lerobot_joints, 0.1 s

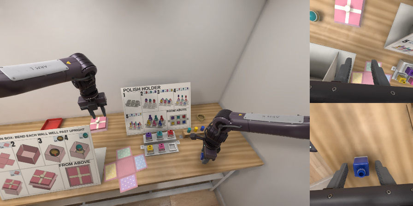R joints 89 62 -122 105 -58 -8 62, 405 -317 30, 0 0 -100, 93 -37 0, 56. L joints 110 22 -127 67 -70 28 144, 610 205 214, 0 0 -100, 17 -99 0, 40. Torso joints 780. Base. Camera 139 -13 697, 73 -11 -68, -14 -99 0
{"right_j1.pos": 89.2, "right_j2.pos": 62.1, "right_j3.pos": -122.1, "right_j4.pos": 104.6, "right_j5.pos": -58.0, "right_j6.pos": -8.2, "right_j7.pos": 61.8, "right_grip.pos": 51, "left_j1.pos": 110.3, "left_j2.pos": 21.6, "left_j3.pos": -127.2, "left_j4.pos": 66.8, "left_j5.pos": -69.6, "left_j6.pos": 28.4, "left_j7.pos": 144.1, "left_grip.pos": 36, "t1.pos": 779.7, "forward.pos": 0.0, "left.pos": 0.0, "turn_left.pos": 0.0}

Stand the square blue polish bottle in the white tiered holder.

{"right_j1.pos": 89.1, "right_j2.pos": 62.1, "right_j3.pos": -122.1, "right_j4.pos": 104.5, "right_j5.pos": -58.0, "right_j6.pos": -8.1, "right_j7.pos": 61.5, "right_grip.pos": 15, "left_j1.pos": 110.2, "left_j2.pos": 21.6, "left_j3.pos": -127.2, "left_j4.pos": 66.8, "left_j5.pos": -69.6, "left_j6.pos": 28.5, "left_j7.pos": 144.1, "left_grip.pos": 36, "t1.pos": 779.7, "forward.pos": 0.2, "left.pos": 0.1, "turn_left.pos": 0.0}
